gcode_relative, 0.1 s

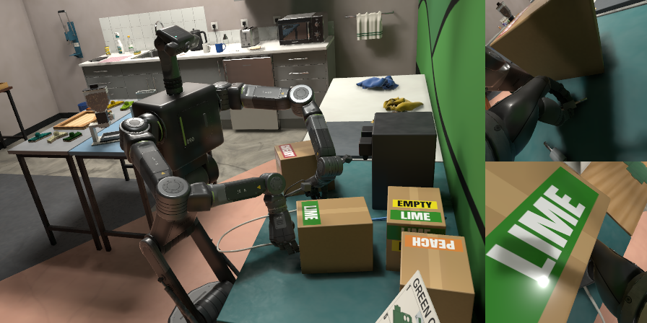R 520 -93 42, -2 35 -94, 55 -78 -30, 3, tips 12 35 122, 25 55 125, 7 50 124, -10 42 56, -22 42 51. L 429 235 19, 3 12 -99, 95 -32 -1, 12, tips 15 -34 124, 24 -61 125, 6 -60 125, -10 -43 56, -22 -42 51. Base. Camera 1151 -980 857, -61 68 -42, 78 62 -13

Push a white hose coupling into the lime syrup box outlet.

T1 G91 G1 X0.0 Y0.0 Z0.0 A0.0 B0.0 C0.0 S28.1
T1 M100 (thumb) 0.8 -2.5 0.5
T1 M100 (index) 0.1 5.3 -0.3
T1 M100 (middle) -0.2 8.3 0.1
T1 M100 (ring) 0.0 -0.6 2.6
T1 M100 (little) 0.5 -0.6 2.1
T2 G91 G1 X-0.4 Y0.4 Z0.1 A0.0 B0.0 C0.0 S0.2
